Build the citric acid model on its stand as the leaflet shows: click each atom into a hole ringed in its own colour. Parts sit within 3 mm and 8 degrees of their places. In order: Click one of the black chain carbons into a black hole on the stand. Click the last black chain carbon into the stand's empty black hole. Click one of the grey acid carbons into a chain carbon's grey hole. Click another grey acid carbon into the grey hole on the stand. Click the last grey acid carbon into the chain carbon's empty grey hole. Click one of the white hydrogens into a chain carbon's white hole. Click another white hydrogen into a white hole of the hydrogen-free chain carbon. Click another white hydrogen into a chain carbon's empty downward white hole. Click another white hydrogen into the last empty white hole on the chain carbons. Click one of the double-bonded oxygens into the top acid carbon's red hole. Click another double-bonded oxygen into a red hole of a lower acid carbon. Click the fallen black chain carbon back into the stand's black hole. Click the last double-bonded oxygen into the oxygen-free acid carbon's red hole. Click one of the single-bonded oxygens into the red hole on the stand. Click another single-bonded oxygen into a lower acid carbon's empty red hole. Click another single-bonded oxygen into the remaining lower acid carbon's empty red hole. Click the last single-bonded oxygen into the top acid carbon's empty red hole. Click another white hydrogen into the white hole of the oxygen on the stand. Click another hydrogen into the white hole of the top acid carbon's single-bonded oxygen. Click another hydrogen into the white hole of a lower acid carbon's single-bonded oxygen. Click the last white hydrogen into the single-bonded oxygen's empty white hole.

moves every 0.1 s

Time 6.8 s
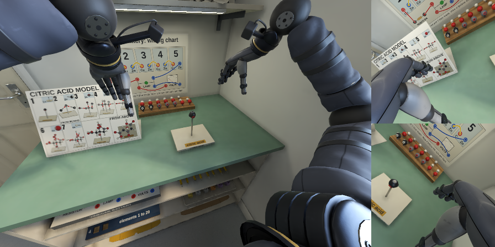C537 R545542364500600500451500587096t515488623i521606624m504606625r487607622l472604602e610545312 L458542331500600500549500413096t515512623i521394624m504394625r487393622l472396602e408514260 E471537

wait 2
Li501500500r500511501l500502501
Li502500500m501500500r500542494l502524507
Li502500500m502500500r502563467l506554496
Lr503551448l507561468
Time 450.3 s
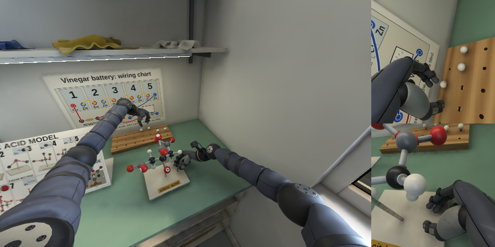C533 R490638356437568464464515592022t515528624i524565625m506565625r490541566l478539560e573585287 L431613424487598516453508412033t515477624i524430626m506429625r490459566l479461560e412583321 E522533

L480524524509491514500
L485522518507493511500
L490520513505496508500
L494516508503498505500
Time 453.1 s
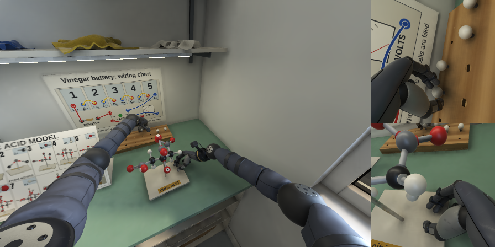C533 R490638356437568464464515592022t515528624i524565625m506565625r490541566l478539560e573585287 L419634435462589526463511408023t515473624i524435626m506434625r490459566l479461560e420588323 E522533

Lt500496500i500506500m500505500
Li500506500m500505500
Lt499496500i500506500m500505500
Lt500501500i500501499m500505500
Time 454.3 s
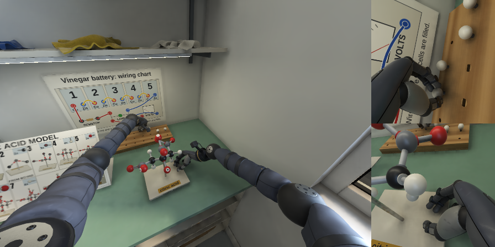C533 R490638356437568464464515592022t515528624i524565625m506565625r490541566l478539560e573585287 L419634435462589526463511408013t515470624i524441626m507440625r490460561l479461555e420588323 E522533

L500496503r500499498
L499489503r500499498l500499498
L499484503t500494498i499505498m499504499
L499485503t500497499i500503499r499499498l500499498
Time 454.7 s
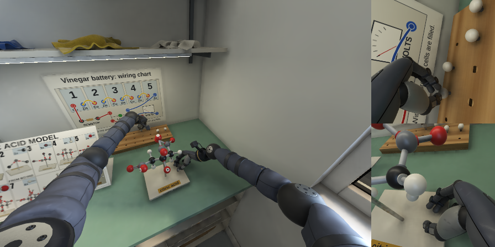C533 R490638356437568464464515592022t515528624i524565625m506565625r490541566l478539560e573585287 L419629435462589526463511408003t516463623i523446625m506444624r490459559l479460553e419587323 E522533

L500492503t500497499
Lt499502502i501501501m501502501r500501508l500502507
Lt499502502i500501501
Lt499500502i500502501m500503501
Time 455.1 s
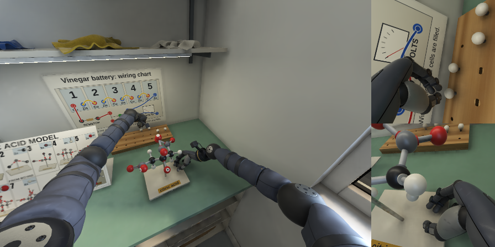C533 R490638356437568464464515592022t515528624i524565625m506565625r490541566l478539560e573585287 L419626435462589526463511408001t515463624i524448625m507446625r490460564l478461558e418586323 E522533

Lt500504501i500494501m500493501
Lt500513500i501481500m500484500
Lt500514500i501479501m500483500
Li500487500
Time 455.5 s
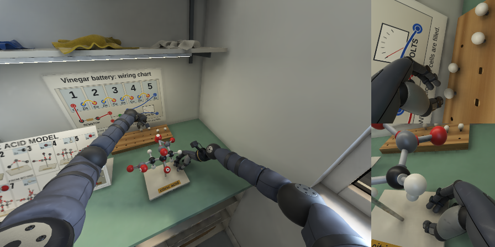C533 R490638356437568464464515592022t515528624i524565625m506565625r490541566l478539560e573585287 L419626435462589526463511408019t515470625i524437626m506436625r490460566l478461560e418586323 E522533

Lm500496500
Rm497519506 Li499500499
hold
hold
hold
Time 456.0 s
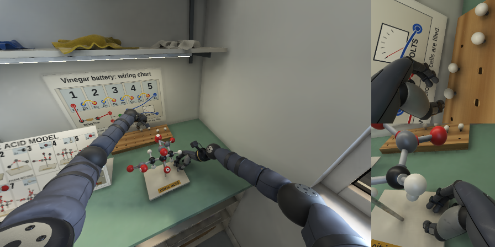C533 R490638356437568464464515592022t515528624i524565625m506565625r490541566l478539560e573585287 L419626435462589526463511408033t515477624i523429625m506429625r490460566l478461560e418586323 E522533

L499509503500500498500
L498516503501499497500
L497518503
L498516503500500499500
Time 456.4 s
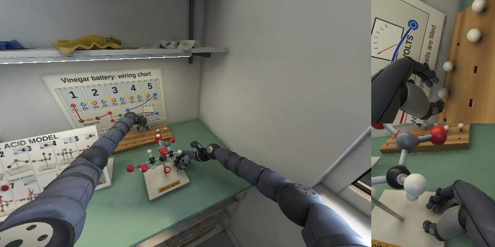C533 R490638356437568464464515592022t515528624i524565625m506565625r490541566l478539560e573585287 L419631436464589527464513408033t515478624i523429625m506429625r490460566l478461560e419588323 E522533

L500515503
L500513503
L500509503500500500500
hold
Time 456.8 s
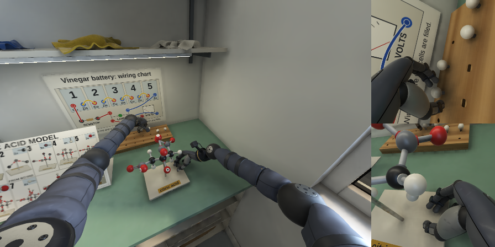C533 R490638356437568464464515592022t515528624i524565625m506565625r490541566l478539560e573585287 L419634436465589527464514408033t515478624i523429625m506429625r490460566l478461560e420589323 E522533

hold
Lt500495500i500504500m500504500
Lt500494500i500505500m500505500
Li500505500m500505500
L499503502t500495500i500505500m500505500
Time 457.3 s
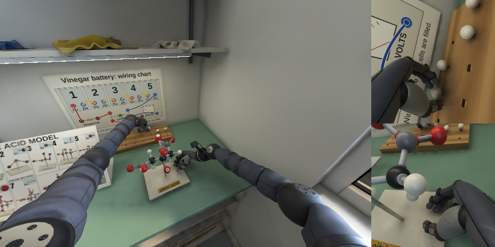C533 R490638356437568464464515592022t515528624i524565625m506565625r490541566l478539560e573585287 L419634436465589527464514408023t515472624i523434625m506434625r490460566l478461560e420589323 E522533

Lt500496500i500505500m500505500
Lt500496500i500505500m500505500
Lt500498500i500505500m500502500
Rm496518506 Li500501500
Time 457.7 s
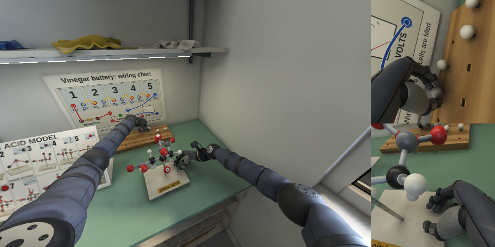C533 R490638356437568464464515592022t515528624i524565625m506565625r490541566l478539560e573585287 L419634436465589527464514408016t515470625i524439626m506438626r490460566l478461560e419589323 E522533

Lt500494498i500502499m500503499r500500499l501499499
Lt501491497i499503498m500504498r500500497l501500497
Lt500493498i499503499m500503498l501500497
L500503503i499503499m500504498r500500497l500500497
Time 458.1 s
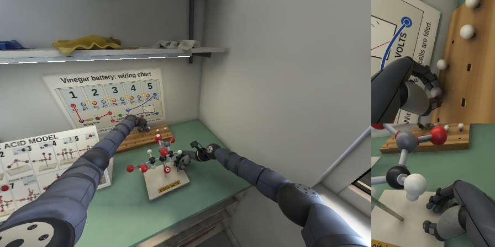C533 R490638356437568464464515592022t515528624i524565625m506565625r490541566l478539560e573585287 L418634435465589527464514408015t516468624i524439625m507438625r490460564l479461557e420589323 E522533

Lr500500497l500500497
Lt500493499r500500497
hold
L500502503r500499498l500499499
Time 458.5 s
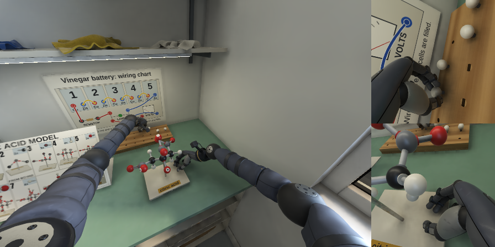C533 R490638356437568464464515592022t515528624i524565625m506565625r490541566l478539560e573585287 L418634436465589527464514408015t515469625i523439625m507438625r490460561l479461555e420589323 E522533

L500495503
L499488503
L499484502t500493498r499499499l500499499
L499486502
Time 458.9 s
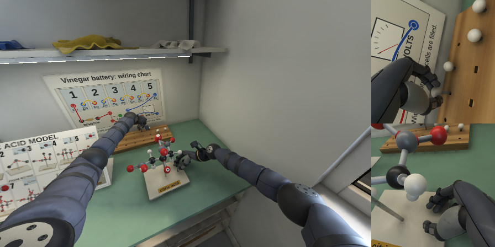C533 R490638356437568464464515592022t515528624i524565625m506565625r490541566l478539560e573585287 L418629436465589527464514408015t515469625i523439625m507438625r490459559l478460553e418587323 E522533

L499493503
L500500503
hold
hold
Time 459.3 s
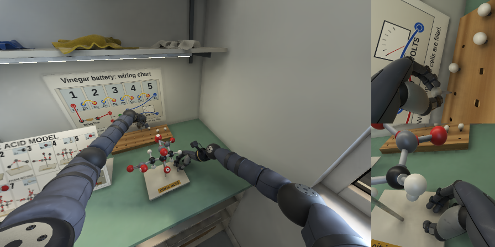C533 R490638356437568464464515592022t515528624i524565625m506565625r490541566l478539560e573585287 L418626435465589527464514408015t515469625i523439625m507438625r490458558l478459553e417587323 E522533

L504498504502503505500
Rm497518506 L509494506505506511500
L515492507508510516500
L520493508511513519500e493503495
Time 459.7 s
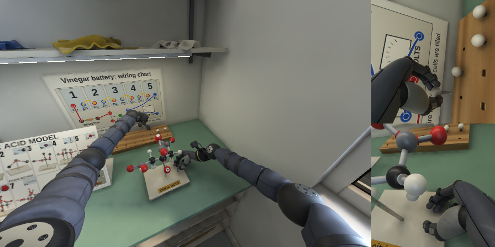C533 R490638356437568464464515592022t515528624i524565625m506565625r490541566l478539560e573585287 L422623437455581537454514412015t515469625i523439625m507438625r490458558l478459553e416588322 E522533

L525493507512516521500e493504495
L528495505512518521500
L530497503512519521500
L530497502511520520500
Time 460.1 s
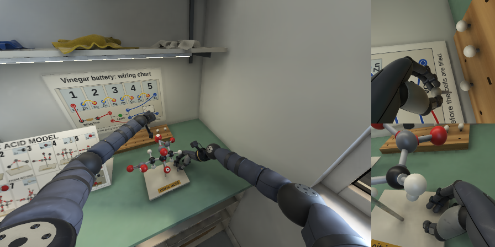C533 R490638356437568464464515592022t515528624i524565625m506565625r490541566l478539560e573585287 L432619439446559560432511427015t515469625i523439625m507438625r490458558l478459553e414590319 E522533

L530498500510521519500
L529498498509522519500t500492498i500504499m499505499r500499499
L530499495508523520500t500491497r500499498l500499499
L530497493507523520500
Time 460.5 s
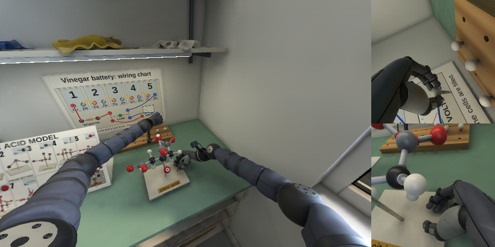C533 R490638356437568464464515592022t515528624i524565625m506565625r490541566l478539560e573585287 L447615438458530585410494457014t515468625i524439625m506438626r490458558l478459553e410589317 E522533

Rm497517507 L531496491505522521500m500505498l500499499
L530495489504522521500
L530493486503521522500
L529492483503520522500
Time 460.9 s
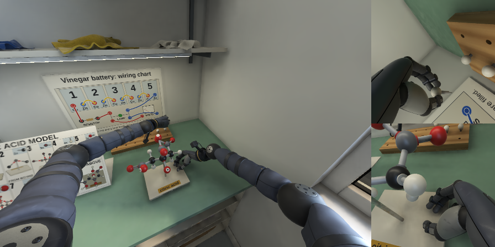C533 R490638356437568464464515592022t515528624i524565625m506565625r490541566l478539560e573585287 L462611432481513597407465487014t515468624i524439625m506438626r490457557l478458552e406578319 E522533

Rm497518506 L529491479502520522500
L529490474501520523500
L528487469501520524500
L526485465500519524500e502444501
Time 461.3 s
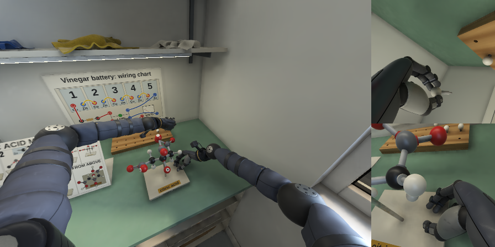C533 R490638356437568464464515592022t515528624i524565625m506565625r490541566l478539560e573585287 L474605422505507600421439508014t515468624i524439625m506438626r490457557l478458552e404559321 E522533

Rm497519506 L523482461497518525500e502449498
L522480457494517526500e499466495
L521481453491516526500e501475496
L519480452490516525500
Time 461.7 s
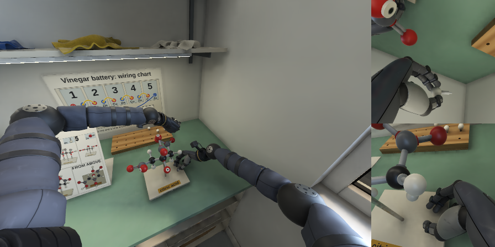C533 R490638356437568464464515592022t515528624i524565625m506565625r490541566l478539560e573585287 L486596401528520594458415531014t515468624i524439625m506438626r490457557l478458552e404543319 E522533

L516481452488516525500
L514482451486515525500
L511482450485515524500
L509483449485515523500e519472501
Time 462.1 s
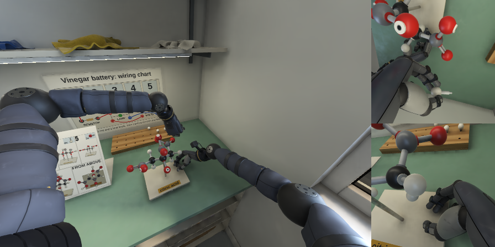C533 R490638356437568464464515592022t515528624i524565625m506565625r490541566l478539560e573585287 L492588377536548580499415552014t515468624i524439625m506438626r490457557l478458552e408532319 E522533

L508486449484515523500e523472502
Rm496519506 L507489448483515523500e528475504
L507492448482514523500e531478505
L506496448482514522500e534481505
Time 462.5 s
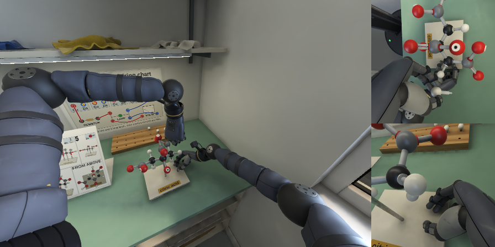C533 R490638356437568464464515592022t515528624i524565625m506565625r490541566l478539560e573585287 L494584353531576557539435566014t515468624i524439625m506438626r490457557l478458552e419521320 E522533

L504507449482513522500e536487507
L500518451482513522500e537495510
L493524460483511521500e532503511
L487526471485509519500e526508511
